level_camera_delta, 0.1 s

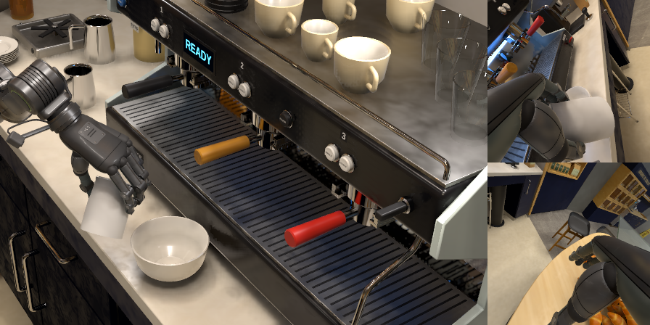R -1025 652 857, 0 100 0, 65 0 -76, 114, tips 18 -13 147, 25 124 148, 5 125 149, -15 125 145, -33 123 122. L -213 893 1225, 15 98 13, -89 8 46, 66, tips 18 -14 148, 25 -100 149, 5 -95 149, -15 -92 145, -33 -106 130. Camera 1041, 2 55 84, 100 -4 0

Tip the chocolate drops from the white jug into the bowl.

R500500500500500500500 L515487478485483504485t500480498i500511499m500506499r500500500l500500500
